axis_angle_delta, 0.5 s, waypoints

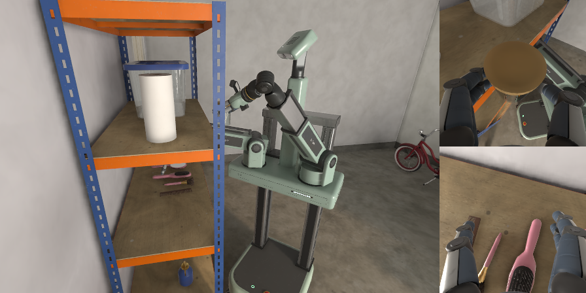R 403 -601 107, 52 -24 -82, -42 -91 0, 126, tips 0 -75 146, 12 74 147, -12 74 146. L 391 -166 487, -15 -80 -58, -98 18 -1, 64, tips 0 43 145, 12 -39 147, -12 -39 147. Camera 1206 369 733, -77 -52 -38, -56 83 0

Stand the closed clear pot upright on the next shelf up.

right position: 0.0 0.0 0.0; thumb: 0.0 0.0 0.0; index: 0.0 0.0 0.0; middle: 0.0 0.0 0.0
left position: 6.0 -8.7 0.6; rotation: -0.07 -0.01 1.00 4.9; gripper: 5.0; thumb: 0.0 -1.5 -0.2; index: 0.0 1.1 -0.2; middle: 0.0 1.2 -0.2
